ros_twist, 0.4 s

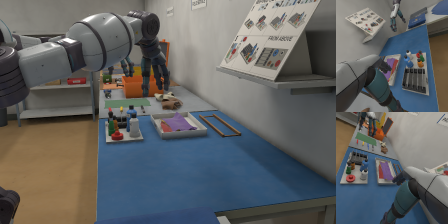R 803 -135 261, 0 0 -100, 46 89 0, 119, tips 22 -13 152, 30 129 154, 6 130 154. L 639 391 260, 0 0 -100, -70 71 0, 119, tips 21 14 152, 30 -128 154, 6 -130 154. Base. Camera 765 -1241 455, 7 97 -25, 100 -8 -2

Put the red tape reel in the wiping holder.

right_twist: {linear: {x: -0.003, y: -0.006, z: 0.004}, angular: {x: 0.00, y: 0.00, z: 0.00}}
right_gripper: {position: 0.119}
right_thumb: {thumb_x: 0.000, thumb_y: 0.000, thumb_z: 0.000}
right_index: {index_x: 0.000, index_y: 0.000, index_z: 0.000}
right_middle: {middle_x: 0.000, middle_y: 0.000, middle_z: 0.000}
left_twist: {linear: {x: -0.001, y: 0.021, z: 0.003}, angular: {x: -0.01, y: 0.01, z: 0.06}}
left_gripper: {position: 0.119}
left_thumb: {thumb_x: 0.000, thumb_y: 0.000, thumb_z: 0.000}
left_index: {index_x: 0.000, index_y: 0.000, index_z: 0.000}
left_middle: {middle_x: 0.000, middle_y: 0.000, middle_z: 0.000}
cmd_vel: {linear: {x: 0.000, y: 0.000}, angular: {z: 0.000}}
